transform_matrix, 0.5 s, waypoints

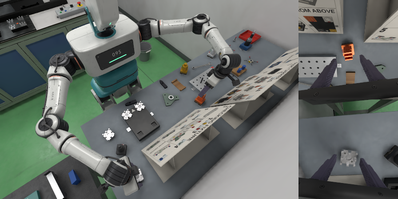R 611 -227 859, 4 16 -99, -98 21 0, 73. L 490 352 936, -17 -3 -99, 15 -99 0, 73. Base. Camera 720 -208 1630, -46 31 -83, 59 80 -2
right matrix: -0.209 -0.977 0.039 0.611 -0.963 0.213 0.165 -0.227 -0.169 -0.003 -0.986 0.859; gripper: 0.073
left matrix: 0.973 0.153 -0.170 0.490 0.151 -0.988 -0.025 0.352 -0.172 -0.001 -0.985 0.936; gripper: 0.073
base: 0.000 0.000 0.000

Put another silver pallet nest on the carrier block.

right matrix: -0.211 -0.977 0.043 0.611 -0.962 0.215 0.170 -0.227 -0.176 -0.006 -0.984 0.848; gripper: 0.040
left matrix: 0.974 0.153 -0.169 0.490 0.151 -0.988 -0.023 0.353 -0.170 -0.003 -0.985 0.936
